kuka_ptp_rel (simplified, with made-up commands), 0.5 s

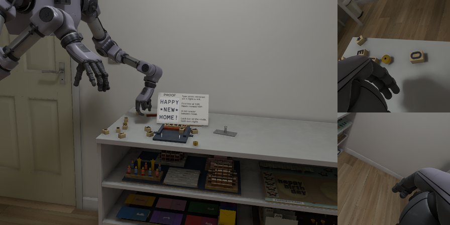R joints 12 36 131 -147 99 -157, 430 -247 345, 0 0 -100, 100 0 0, 96, tips 15 -12 123, 26 105 124, 5 106 125, -16 106 122, -40 102 103. L joints -23 48 103 64 -82 -108, 243 471 67, 12 26 -96, 40 87 29, 39, tips 15 -20 125, 23 -74 125, 5 -74 126, -11 -40 66, -27 -38 59. Torso joints 783. Base. Camera 1122 -1139 558, -40 88 -26, 90 42 4

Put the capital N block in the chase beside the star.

R: PTP_REL {A1 0.01, A2 0.16, A3 0.00, A4 0.12, A5 -0.03, A6 0.06}
L: PTP_REL {A1 -16.82, A2 16.78, A3 -6.90, A4 16.29, A5 14.59, A6 -25.14}
L: GRIP(39.1)
